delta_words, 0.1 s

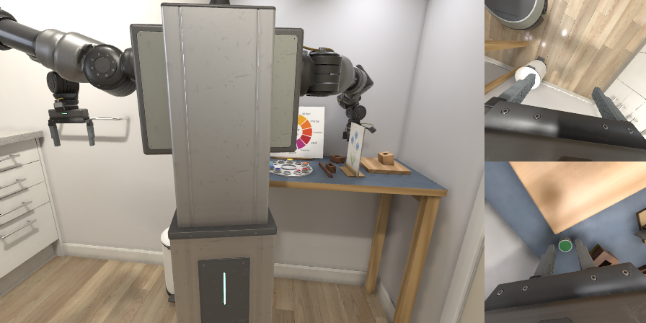R 543 319 1210, 0 100 -1, -41 -1 -91, 38. L -612 196 895, 0 100 0, -100 0 -9, 110. Base. Camera 1170, 0 28 96, 100 0 0

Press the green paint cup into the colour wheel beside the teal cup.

R down 8 tipaway 0 L right 0 B500500500
